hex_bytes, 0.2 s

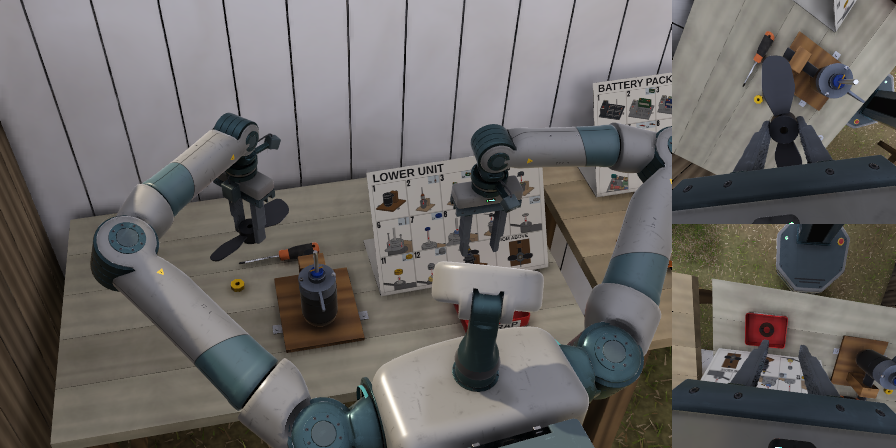R 257 1181 1126, 0 100 0, -98 0 -18, 54. L -220 1179 1184, 0 100 1, 79 1 -62, 46. Camera 2287, -2 70 71, 100 3 0

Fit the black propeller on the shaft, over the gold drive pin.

7FF7FB80180080080094B8FD9F97D37F18169E0B90
